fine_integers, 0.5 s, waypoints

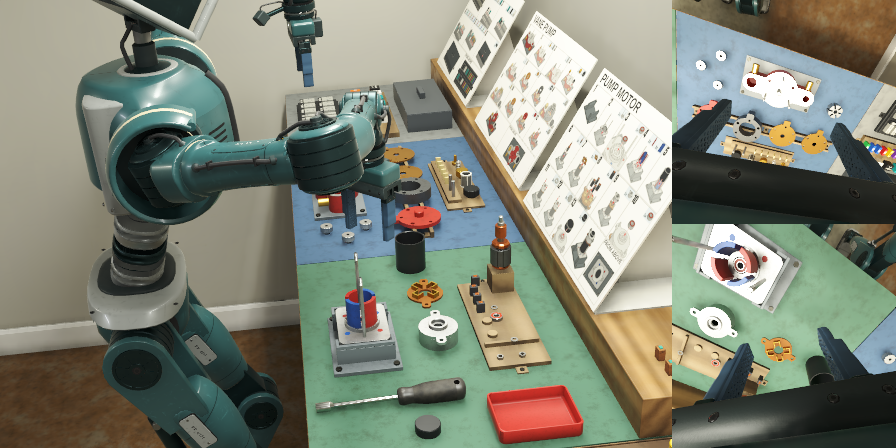R 363 -157 173, 0 0 -100, -64 77 0, 72. L 327 349 303, 0 0 -100, 0 100 0, 110. Base. Camera 153 -1460 845, 10 89 -45, 98 -15 -8
36297,-15744,17314,10593,-29561,-7,7197,32678,34916,30258,1,31414,14,11000,0,0,0

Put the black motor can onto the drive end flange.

46289,-1456,8466,10793,-29546,-38,7197,32670,34930,30259,7,31415,5,11000,-13,-19,-1
